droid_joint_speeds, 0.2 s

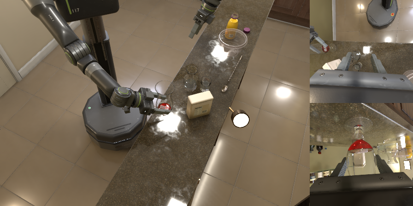R joints 60 -14 28 59 -59 -78, 662 202 1094, 12 87 -47, -99 14 0, 73. L joints 17 78 104 106 -98 64, 426 424 1242, 2 -41 -91, -64 70 -33, 52. Torso joints 904. Camera 1311 -35 2038, -57 17 -80, 31 95 -2

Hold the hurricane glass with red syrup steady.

[0.00, 0.00, 0.00, 0.00, 0.00, 0.00, 0.36, -0.16, 0.29, 0.12, 0.51, 0.18, 0.61, 0.53, 0.000]
